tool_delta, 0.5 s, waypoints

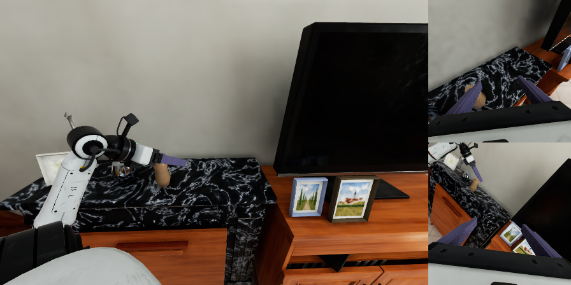R 289 236 76, -34 29 90, 79 -43 43, 128. L -161 291 458, 46 59 66, 85 -8 -52, 104. Camera 469, 0 43 90, 100 0 0

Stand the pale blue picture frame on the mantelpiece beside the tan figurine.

R500500500 L528629572464500511489
